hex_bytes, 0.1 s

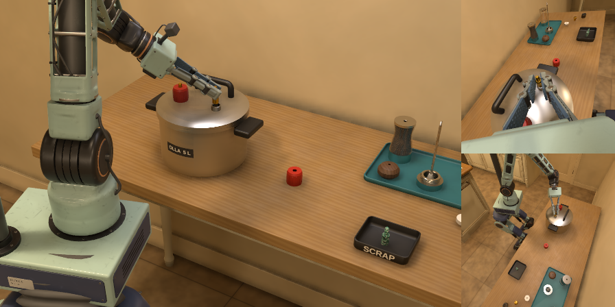R -49 705 1385, 80 60 4, 5 -1 -100, 15. Camera 919, 0 54 84, 100 1 0

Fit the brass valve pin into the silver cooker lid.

7DB7FE81D800800800FFF
